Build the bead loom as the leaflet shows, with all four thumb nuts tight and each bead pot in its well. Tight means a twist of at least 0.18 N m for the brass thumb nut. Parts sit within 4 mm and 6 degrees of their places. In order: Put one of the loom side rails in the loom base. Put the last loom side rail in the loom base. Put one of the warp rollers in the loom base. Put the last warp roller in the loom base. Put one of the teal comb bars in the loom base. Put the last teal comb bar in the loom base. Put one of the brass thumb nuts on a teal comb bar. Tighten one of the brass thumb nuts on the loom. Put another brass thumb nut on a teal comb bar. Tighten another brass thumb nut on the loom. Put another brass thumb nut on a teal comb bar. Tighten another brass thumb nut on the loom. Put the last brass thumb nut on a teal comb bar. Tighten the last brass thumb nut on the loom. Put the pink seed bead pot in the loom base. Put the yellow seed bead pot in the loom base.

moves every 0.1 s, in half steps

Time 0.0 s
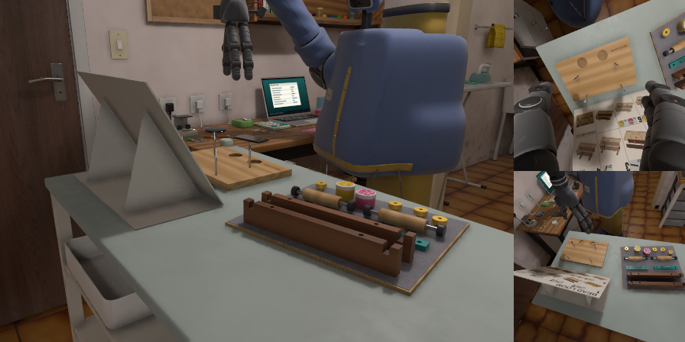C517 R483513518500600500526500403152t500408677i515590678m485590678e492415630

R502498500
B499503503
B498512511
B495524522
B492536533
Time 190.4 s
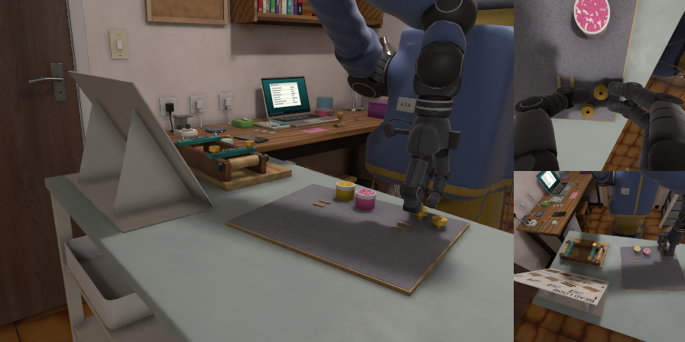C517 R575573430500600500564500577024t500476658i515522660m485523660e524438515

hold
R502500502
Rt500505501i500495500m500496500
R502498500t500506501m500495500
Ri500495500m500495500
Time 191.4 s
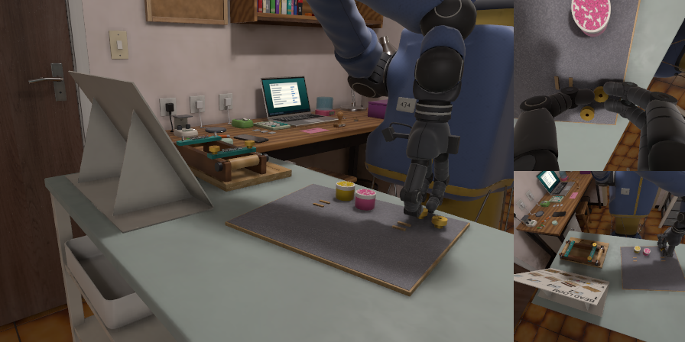C517 R575574430499600500564500577013t500481658i515515659m485519660e524439515

Rt500507497i500495498m500492496
Rt500506497
Ri500496499m500493497
R502494500t500505498
R502472500
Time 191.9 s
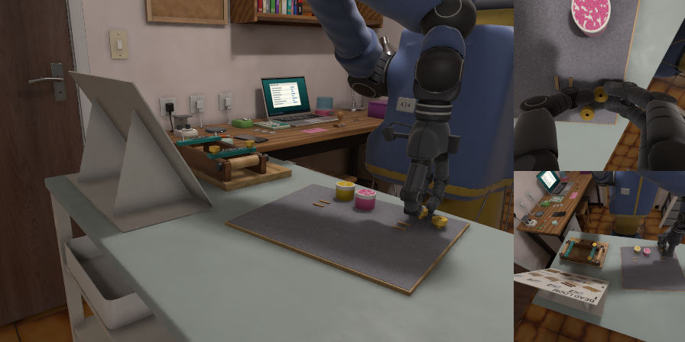C517 R575574430499600500564500577013t500481658i515515660m485519660e524439515

R499448504500498500500e505472524
R477432527500486500500i500497499e497456551
R454432552502472500500t500505498m500494497e480450575
R433450573502462500500e463456590
R418474585500454500500t500505497i500497498m500493496e454464595
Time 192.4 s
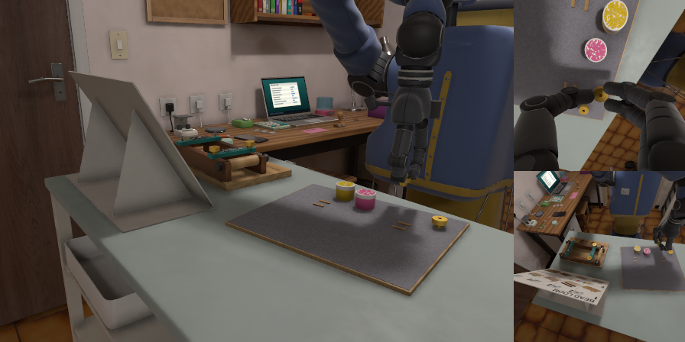C517 R568560437500600500553500585013t500481658i515515660m485519661e520427531

R413484590500450500500t500506497e453470601
R413484592502450500500i500496498e457474603
R415484592502450500500t500507497m500492496e463476602
R417484592502450500500e469478601
R417484592502452502500e473482600
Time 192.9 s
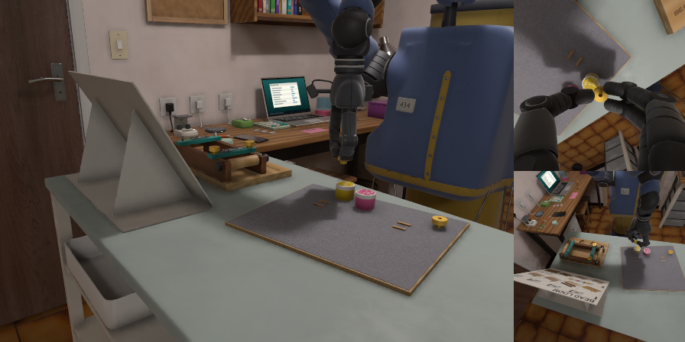C517 R542556464501600499504501600013t500481659i515515660m485519660e509420560

R415484592502452502500e477486602
R415484590502450502500e481486603
R415484590502450502500e483490603
R415482590502452502500e487492603
R415484592502452502500e491496600
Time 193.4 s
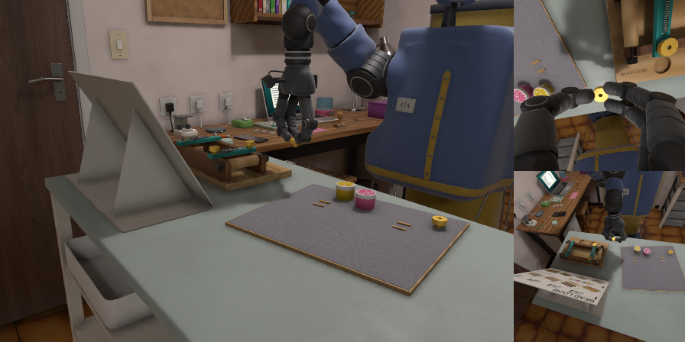C517 R518552489500600499459501591013t500481659i515515660m485519660e503416589

R415486592502450502500e495498598
R415486590502450502500e498500593
R415490590502450502500e500504589
R413494590502450502500e499508585
R413498592502450502500e499512581
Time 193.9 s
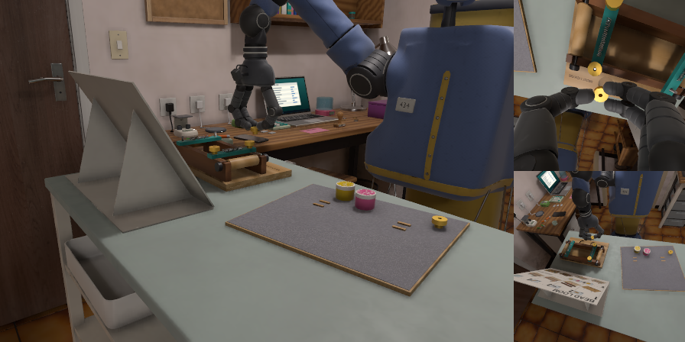C517 R497550512501600499425501566013t500481659i515515660m485519660e502417617

R415498590502452502500e487530584
R417500588502452502500e469554589
R420504585502454502500e459568586
R434506567503464504500e457572570
R454506546503474504500e458570550
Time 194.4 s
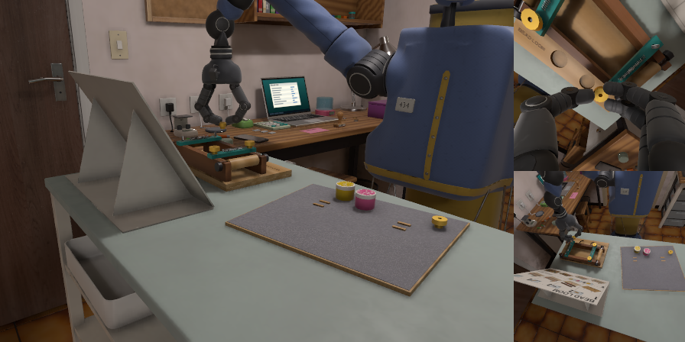C517 R473552537501600499403501525013t500481659i515515660m485519660e495432641

R475504527502484502500e469552528
R488500514502492502500e479532513
R497498504e488516502
Rt500504498i500498500m500493497e494506497
hold
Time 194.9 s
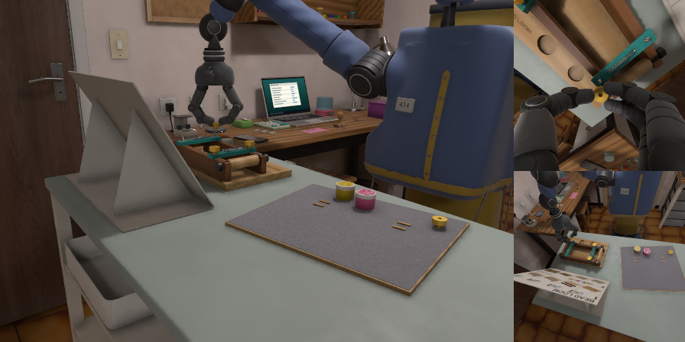C517 R469553541501600500401501517013t500481659i515515660m485519660e490439646

R502496500502500502500
R502498500
hold
hold
hold
R504496499t500504498i500499500
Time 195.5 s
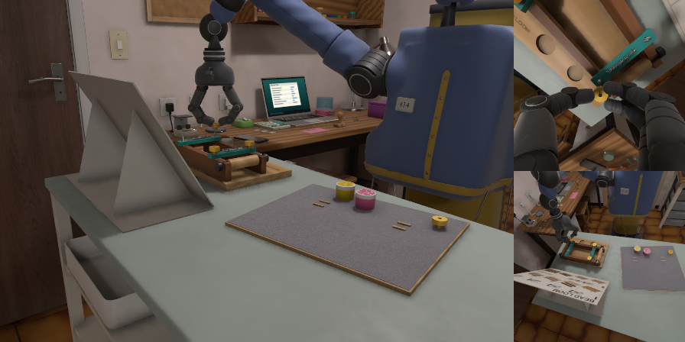C517 R469553541500600501401500517013t500481659i515515660m485519661e490439645

hold
hold
hold
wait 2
R503498494
R503498490e488518500
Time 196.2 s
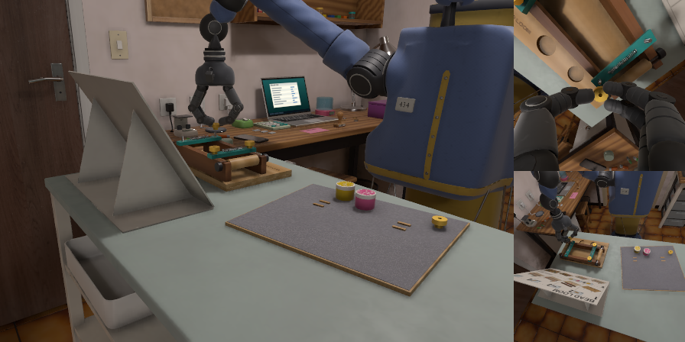C517 R469553540500600501401500517013t500481659i515515661m485519661e490439644

R502498488e484522498
R503498490e486518498
R502496488e487512496
R503498490e487514496
R503500492
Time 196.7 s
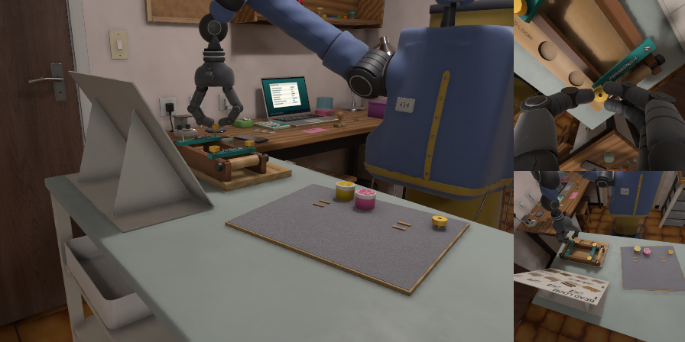C517 R469553538500600501401500517013t500481659i515515661m485519661e487442642

hold
R502502500
R502506502498500500500
R502508502
R502508500
